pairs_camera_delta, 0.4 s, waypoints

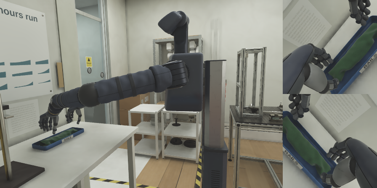R -433 177 1178, -11 97 21, -99 -13 9, 40, tips 15 19 124, 21 75 125, 4 74 125, -13 75 122, -28 77 109. L -500 201 1027, -12 97 20, 74 22 -63, 40, tips 14 -19 124, 21 -75 125, 4 -75 126, -13 -75 122, -27 -77 109. Base. Camera 421, -4 -99 -14

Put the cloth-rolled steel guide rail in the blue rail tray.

R: position x=+80 y=-28 z=-19 rotation rx=-1.1 ry=+1.1 rz=-2.0 grip=+1 thumb thumb_x=+0 thumb_y=+0 thumb_z=+0 index index_x=-1 index_y=+0 index_z=+0 middle middle_x=-1 middle_y=+0 middle_z=+0 ring ring_x=+0 ring_y=+0 ring_z=+0 | L: position x=+64 y=-23 z=-53 rotation rx=-0.8 ry=-0.6 rz=-2.6 grip=-1 thumb thumb_x=+0 thumb_y=+0 thumb_z=+0 index index_x=+0 index_y=-1 index_z=+0 middle middle_x=+0 middle_y=-1 middle_z=+0 little little_x=+0 little_y=+0 little_z=+0 | base forward=+0 left=+0 turn_left=+0.0
